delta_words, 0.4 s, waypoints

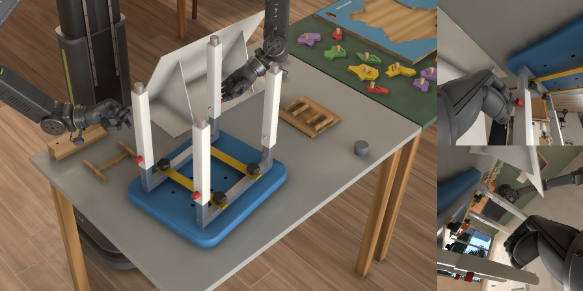R -222 1024 1243, 77 3 -64, 62 -27 74, 0, tips 18 37 67, 15 40 105, 5 37 63, -8 34 56, -18 33 50. L 28 1053 1403, -66 2 -75, 37 -87 -34, 0, tips 18 -37 68, 14 -43 105, 5 -36 62, -8 -34 55, -19 -33 50. Base. Camera 1203, 1 66 75, 100 -1 0

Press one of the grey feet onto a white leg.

R away 1 tipaway 0t499500501i500500500m500500500r500500500l501500500 L right 8 up 1 away 10 tipaway 0i500501500m500500501r500500500l500500500 B500500500
